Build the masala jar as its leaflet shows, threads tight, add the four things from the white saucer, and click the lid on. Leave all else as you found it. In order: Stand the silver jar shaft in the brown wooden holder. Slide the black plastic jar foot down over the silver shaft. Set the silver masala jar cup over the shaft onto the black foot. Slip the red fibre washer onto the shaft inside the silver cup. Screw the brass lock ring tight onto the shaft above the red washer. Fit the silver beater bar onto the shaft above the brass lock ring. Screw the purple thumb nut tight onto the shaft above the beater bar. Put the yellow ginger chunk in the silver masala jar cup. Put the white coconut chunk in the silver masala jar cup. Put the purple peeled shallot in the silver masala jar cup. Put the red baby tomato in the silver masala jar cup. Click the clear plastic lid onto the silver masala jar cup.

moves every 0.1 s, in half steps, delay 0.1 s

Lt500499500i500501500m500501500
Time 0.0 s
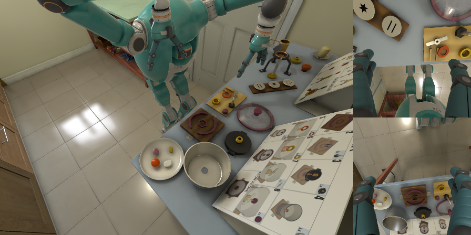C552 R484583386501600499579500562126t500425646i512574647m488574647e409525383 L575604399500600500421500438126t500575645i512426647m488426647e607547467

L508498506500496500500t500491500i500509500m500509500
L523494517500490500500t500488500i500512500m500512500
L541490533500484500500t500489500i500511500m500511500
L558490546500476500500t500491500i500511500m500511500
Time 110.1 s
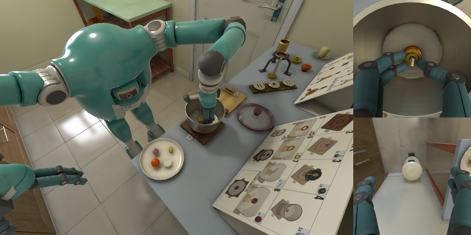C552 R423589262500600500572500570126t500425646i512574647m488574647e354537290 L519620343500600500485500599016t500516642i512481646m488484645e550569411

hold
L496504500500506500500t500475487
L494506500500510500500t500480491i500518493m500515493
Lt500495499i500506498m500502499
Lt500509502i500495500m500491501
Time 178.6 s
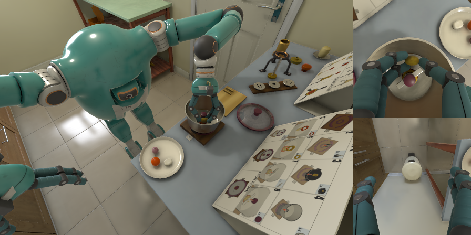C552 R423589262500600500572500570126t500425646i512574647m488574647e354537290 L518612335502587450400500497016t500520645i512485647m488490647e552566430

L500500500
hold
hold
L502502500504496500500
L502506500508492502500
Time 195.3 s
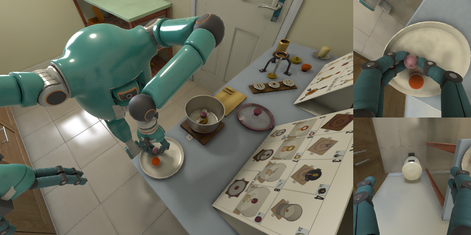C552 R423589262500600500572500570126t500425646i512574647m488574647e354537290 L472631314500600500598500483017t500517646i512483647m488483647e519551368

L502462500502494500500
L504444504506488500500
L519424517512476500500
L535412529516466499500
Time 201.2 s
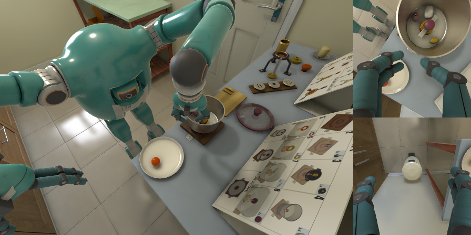C552 R423589262500600500572500570126t500425646i512574647m488574647e354537290 L503600325506597523596500471028t500523646i512478647m488478647e527540382

L450528444488568506500
L448532448488570508500
L448536452490570508500
L448538454490570508500
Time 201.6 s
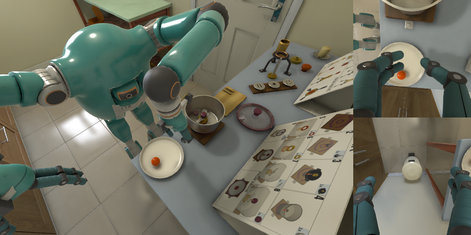C552 R423589262500600500572500570126t500425646i512574647m488574647e354537290 L493606312510599511569501427028t500523646i512478647m488478647e522545373

L448540456492570510500
L447544462494570512500
L445546472496566512500
L447544484496562510500
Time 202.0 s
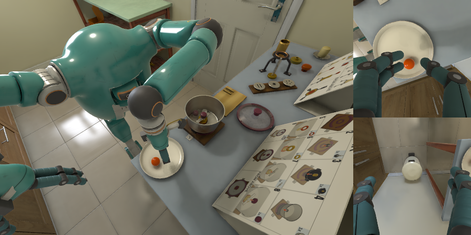C552 R423589262500600500572500570126t500425646i512574647m488574647e354537290 L481615303505600502524501403028t500523646i512478647m488478647e518553366

L456536496498550508500
L474526503498530506500
L490516504500512504500
L498506504500504502500
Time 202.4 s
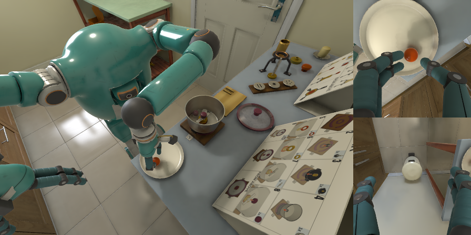C552 R423589262500600500572500570126t500425646i512574647m488574647e354537290 L473622302500600500493500400028t500523646i512478647m488478647e516559363

hold
L500500500
hold
L500504500t500503500i500497500m500497500
L500508500
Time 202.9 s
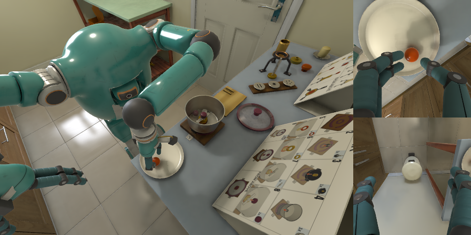C552 R423589262500600500572500570126t500425646i512574647m488574647e354537290 L473623302499600500492500400028t500523646i512478647m488478647e516560363

L500516498
L500522498
L500526500
L500524500
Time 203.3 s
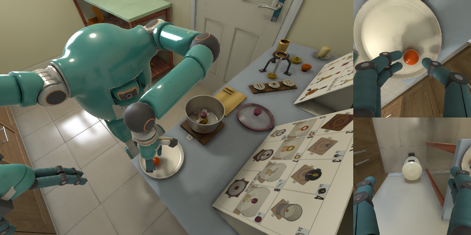C552 R423589262500600500572500570126t500425646i512574647m488574647e354537290 L473627302500600500492500400034t500526646i512475647m488475647e516561363

L500520500
L500514500
L500510500500500498500
hold
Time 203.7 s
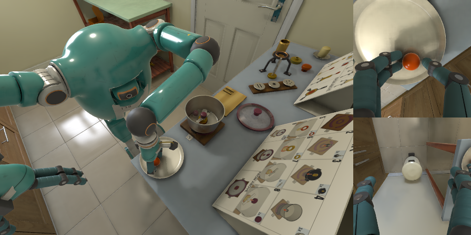C552 R423589262500600500572500570126t500425646i512574647m488574647e354537290 L473630302500600500492500400034t500526646i512475647m488475647e517564363

hold
hold
Lt500494500i500506500m500506500
hold
Lt500494500i500506500m500506500
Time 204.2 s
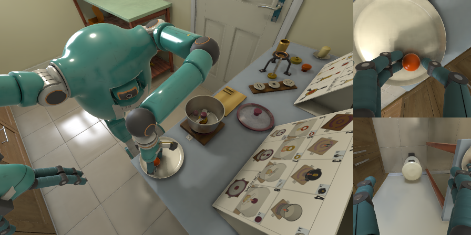C552 R423589262500600500572500570126t500425646i512574647m488574647e354537290 L473631302500600500492500400030t500524646i512477647m488477647e516564362

Lt500499499i500506499m500502499
Lt500497499i500502499m500503499
Lt500495498i500503499m500505498
Li500501499m500504499
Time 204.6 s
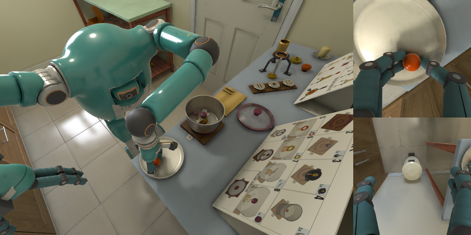C552 R423589262500600500572500570126t500425646i512574647m488574647e354537290 L473631302500600500492500400026t500523646i512481647m488479647e516564362

Li500502499
hold
hold
L500490500
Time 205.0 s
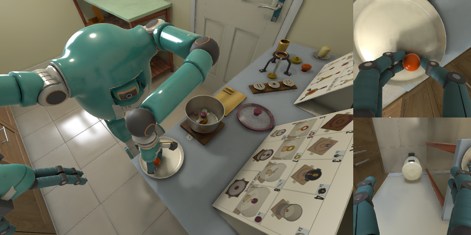C552 R423589262500600500572500570126t500425646i512574647m488574647e354537290 L473631302500600500492500400025t500522646i512480646m488479647e516564362

L500480500500502500500
L504460502500510498500e500472508
L510444508500522496500e502462512
L527428523498542492500
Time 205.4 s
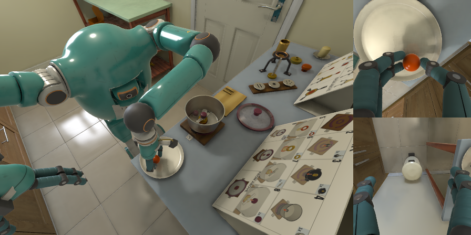C552 R423589262500600500572500570126t500425646i512574647m488574647e354537290 L474625303501600500487500401025t500522646i512480646m488479647e516561363

L547422538496558490500
L562426550496564488500
L570432554494566488500
L574440555492566488500
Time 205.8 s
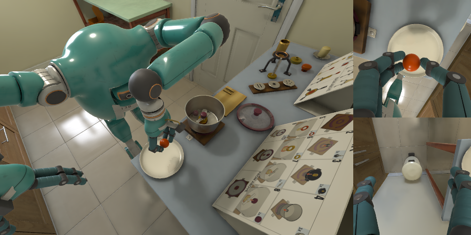C552 R423589262500600500572500570126t500425646i512574647m488574647e354537290 L484609311508600495448500415025t500522646i512480646m488479647e523552372

L576446559492566488500
L580456563492566490500
L584468563490568492500
L586492563488568494500e560522620
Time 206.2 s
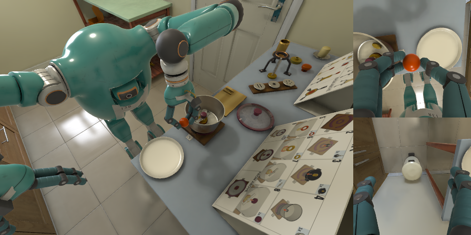C552 R423589262501600500572500570126t500425646i512574647m488574647e354537290 L499599322510598484417500445025t500522646i512480646m488479647e537549391

L580518561488566494500e550530620
L560550546490562496500
L537568527490556498500
L518560511494536500500
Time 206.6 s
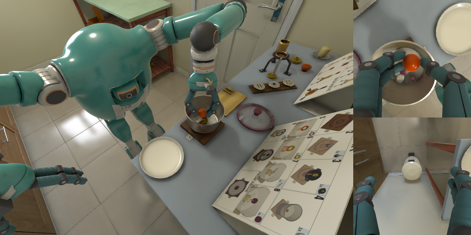C552 R423588262501600500572500570126t500425646i512574647m488574647e354537290 L515602334503596472401500490025t500522646i512480646m488479647e548555416

L506534504496518500500
L500514500
hold
hold
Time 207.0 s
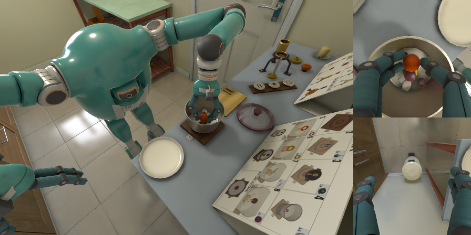C552 R423589262500600500572500570126t500425646i512574647m488574647e354537290 L517611336497595469400500508025t500522646i512480646m488479647e551561421

L500502500
L498506498
L498510498
L498510498
L500510500
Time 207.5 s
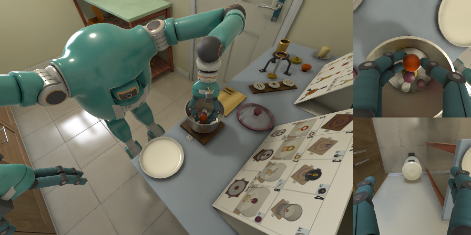C552 R423589262500600500572500570126t500425646i512574647m488574647e354537290 L517612335497595469400500508025t500522646i512480646m488479647e551562421

L500512500
L500512500
L500512500
L500512500
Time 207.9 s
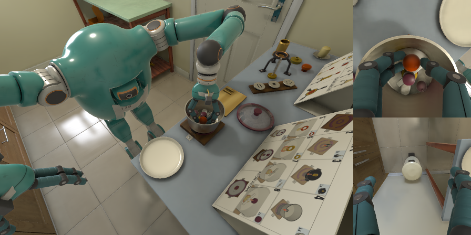C552 R423589262500600500572500570126t500425646i512574647m488574647e354537290 L517615335497595469400500508025t500522646i512480646m488479647e551563421

L500512500
L500512500
L500510500
L500508500
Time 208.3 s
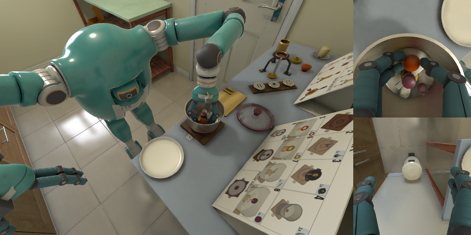C552 R423589262500600500572500570126t500425646i512574647m488574647e354537290 L517617335497595469400500508025t500522646i512480646m488479647e551564421

hold
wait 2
Lt500498500i500501500m500502500
Lt500499500i500501500m500501500
Lt500502500i500498500m500498500
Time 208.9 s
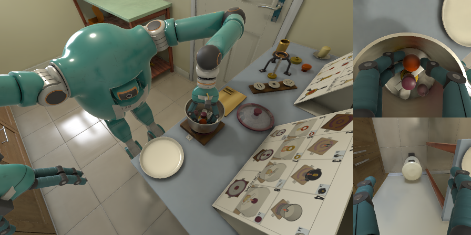C552 R423589262500600500572500570126t500425646i512574647m488574647e354537290 L517618335497595469400500508025t500522646i512480646m488479647e551564421

Lt500503500i500497500m500497500
L500498500t500504500i500495500m500496500
L500494500t500504500m500496500
L500484500i500497500
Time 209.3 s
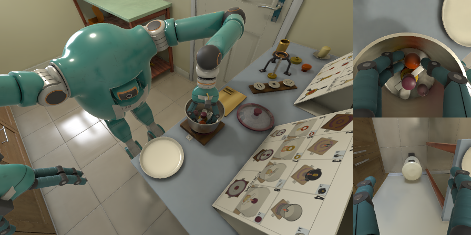C552 R423589262500600500572500570126t500425646i512574647m488574647e354537290 L517618335497595469400500508030t500525646i512478647m488477647e551564421

L500470500i500498500
L500452500502498500500e492472496
L506438500504492498500
L530430505508480500500
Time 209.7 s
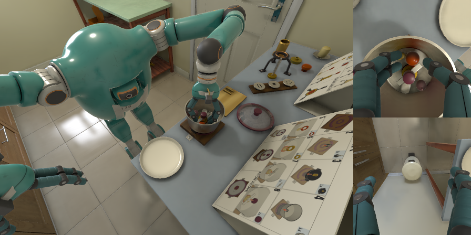C552 R423589262500600500572500570126t500425646i512574647m488574647e354537290 L517613335497595469400500508036t500527646i512475647m488474647e551561421

L561430514512468502500
L587450519514462501500
L603478522514462501500
L609502524514462501500
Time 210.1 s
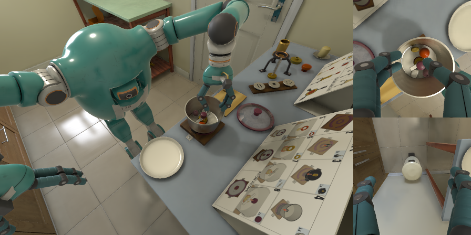C552 R423589262500600500572500570126t500425646i512574647m488574647e354537290 L528598338503597477401500486036t500528646i512474647m488474647e549555422

L609514524512462502500e502504512
L607524524512462504500e502506506
L607530522512464506500e502508498
L605540522512464506500
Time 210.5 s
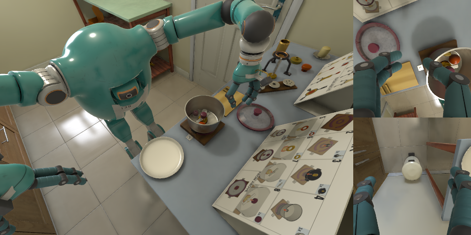C552 R423588262501600500572500570126t500425646i512574647m488574647e354536290 L549599343505599486407500462036t500528646i512474647m488474647e550556424

L599544520512464506500
L585556519512464506500
L571560515508468504500
L542550508504480502500
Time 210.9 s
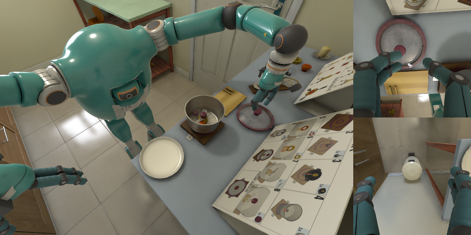C552 R423588262500600500572500570126t500425646i512574647m488574647e354537290 L572610348501600498423500436036t500528646i512474647m488474647e550561421

L516532503502490502500
L502514500
hold
hold
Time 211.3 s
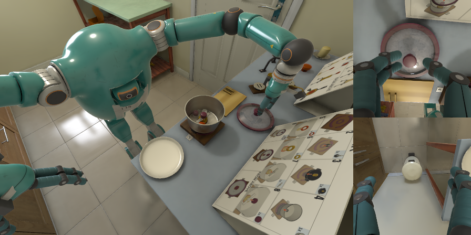C552 R423589262500600500572500570126t500425646i512574647m488574647e354537290 L578618350500600500430500429036t500528646i512474647m488474647e551564419

L500500500
hold
L496502504
L494504508
L492506512
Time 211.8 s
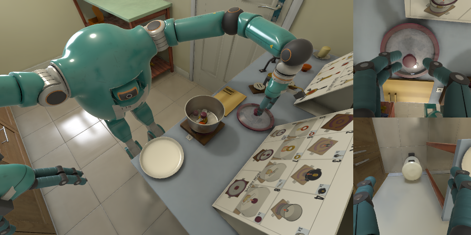C552 R423589262500600500572500570126t500425646i512574647m488574647e354537290 L578618350500600500430500429036t500528646i512474647m488474647e551564420

L493510514
L494516510
L496522506
L498524504
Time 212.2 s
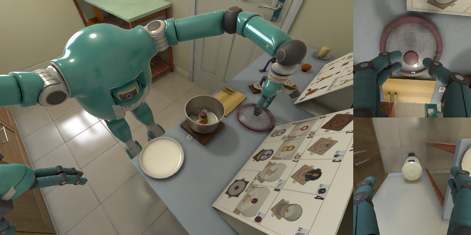C552 R423589262500600500572500570126t500425646i512574647m488574647e354537290 L576620352500600500430500429036t500528646i512474647m488474647e551565423

L500522502
L500518500
L500512500
L500506500
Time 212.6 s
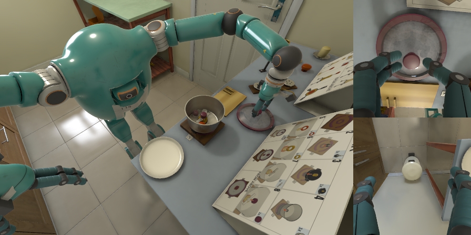C552 R423589262500600500572500570126t500425646i512574647m488574647e354537290 L576625353500600500430500429036t500528646i512474647m488474647e552566424

hold
hold
Lt500495500i500504500m500506500
Lt500494500i500505500
Lt500494500i500505500m500507500
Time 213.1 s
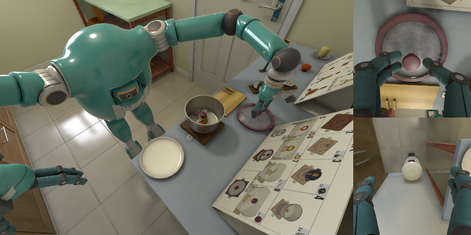C552 R423589262500600500572500570126t500425646i512574647m488574647e354537290 L576625353500600500430500429035t500527646i512475647m488475647e552567424

Lt500494500i500505500m500507500
Lt500494500i500505500m500507500
Lt500499499i500505500m500502499
Lt500494498i500504499m500505498
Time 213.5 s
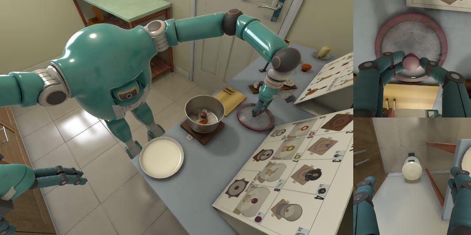C552 R423589262500600500572500570126t500425646i512574647m488574647e354537290 L576625353500600500430500429023t500521646i512480647m488482648e552567424

Lt500484493i500512495m500511495
Lt500475488i500518492m500518492
Lt500474487i500520492m500520492
Li500517493m500521491
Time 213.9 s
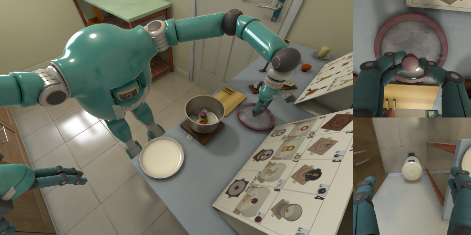C552 R423589262500600500572500570126t500425646i512574647m488574647e354537290 L576625353500600500430500429018t500518645i512482646m488484646e552567424

Lt500479490
Lt500480491m500522491
hold
hold
L500492500
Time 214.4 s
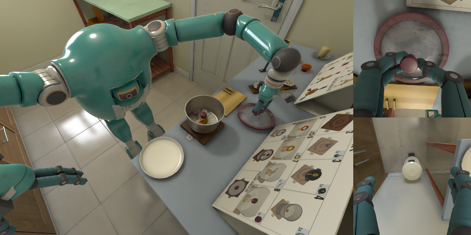C552 R423589262500600500572500570126t500425646i512574647m488574647e354537290 L576625353500600500430500429012t500514643i512485645m488484646e552567424

L500480500
L496452498500508498500
L488424498500518498500
L470404497502524498500
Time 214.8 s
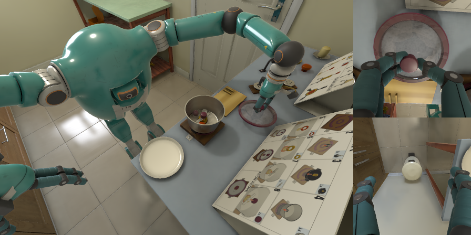C552 R423589262500600500572500570126t500425646i512574647m488574647e354537290 L575618353501600500427500432012t500514643i512485645m488484646e551565424

L454402496502528498500
L438408492500528500500e490458494
L424420493500528500500e490462496
L410432491500528498500e490466494
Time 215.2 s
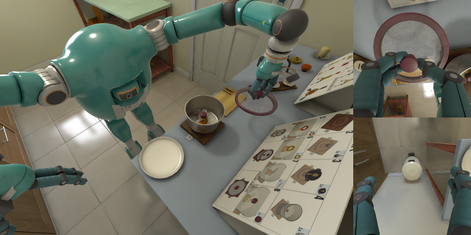C552 R423588262500600500572500570126t500425646i512574647m488574647e354537290 L565598352502600500415501448012t500514643i512485645m488484646e550557423

L402446490502528498500e490472490
L396458490502528500500e489474484
L393470488500528500500
L389484488500526500500t500481492i500517493
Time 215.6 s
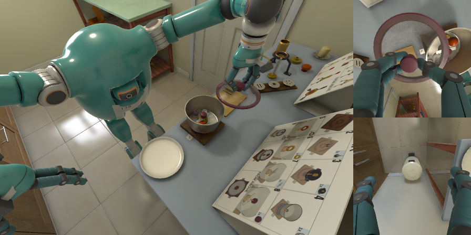C552 R423589262500600500572500570126t500425646i512574647m488574647e354537290 L543587349503600500406503467012t500514643i512485645m488484646e547550421

L389498488500526500500
L402516490500526500500
L420532491500524500500
L452534496500514500500
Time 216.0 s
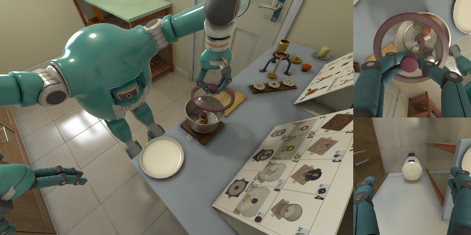C552 R423589262500600500572500570126t500425646i512574647m488574647e354537290 L523587347505600499401504483012t500514643i512485645m488484646e546548415

L484526499500506500500
L498514500
hold
hold
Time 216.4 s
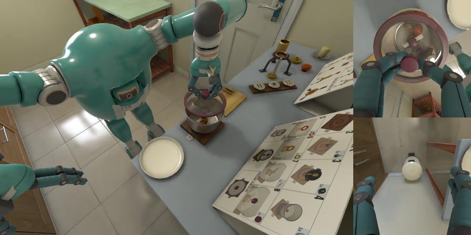C552 R423589262500600500572500570126t500425646i512574647m488574647e354537290 L517593347505600499401505490012t500514644i512485645m488484646e546550413

hold
L502502496500500502500
L502504492
L502506490
L502508490
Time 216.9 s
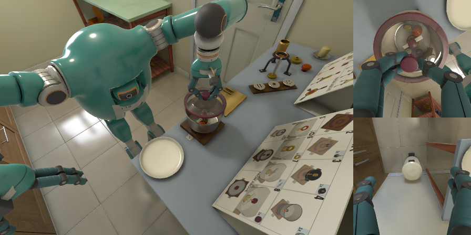C552 R423589262500600500572500570126t500425646i512574647m488574647e354537290 L517594346504600499401504490012t500514644i512485645m488484646e546550412

L502508492
L500508494
L500510496
L500512498
